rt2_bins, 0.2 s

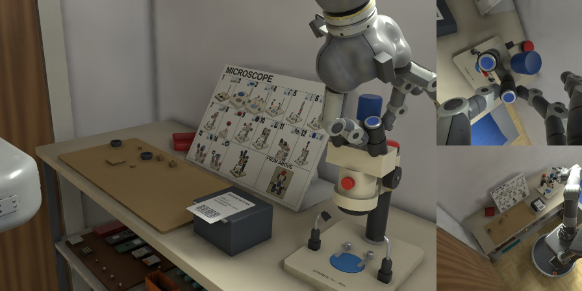R 538 -370 287, 53 0 -85, 74 -48 47, 23, tips 0 -25 175, 30 95 177, 0 20 177, -30 94 176. Base. Camera -58 -649 473, 66 67 -34, 71 -70 1

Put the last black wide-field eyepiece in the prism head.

0 129 128 126 128 128 128 241 128 128 128 128 128 128 128 128 128 128 128 128 128 128 128
